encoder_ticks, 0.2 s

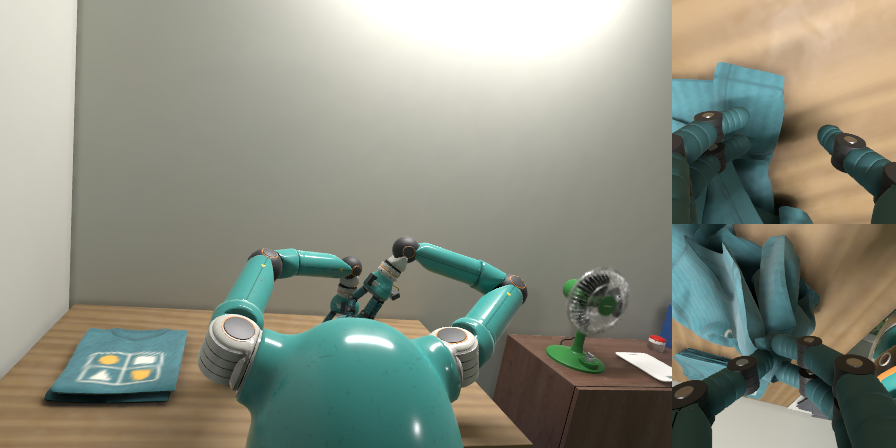R joints 120 83 -55 131 125 -72 -120, 354 -81 219, 0 50 -87, -94 -30 -17, 0, tips 0 -15 144, 12 -1 145, -12 0 145. L joints 133 22 -90 65 -71 83 -43, 528 -107 75, -1 0 -100, -38 -92 1, 50, tips 0 34 145, 12 -33 147, -12 -33 146. Torso joints 356. Base. Camera -677 250 669, 96 -23 -18, -21 -97 14
3414,2996,1425,3541,3469,1229,687,0,0,-15,144,12,-1,145,-12,0,145,3565,2294,1026,2786,1244,2998,1558,50,0,34,145,12,-33,147,-12,-33,146,356,0,0,2048

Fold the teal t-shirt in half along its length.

3414,2997,1425,3541,3470,1230,687,0,0,4,135,12,-15,137,-12,-13,138,3547,2290,1018,2793,1230,2979,1563,50,0,34,145,12,-33,147,-12,-33,146,356,0,0,2048
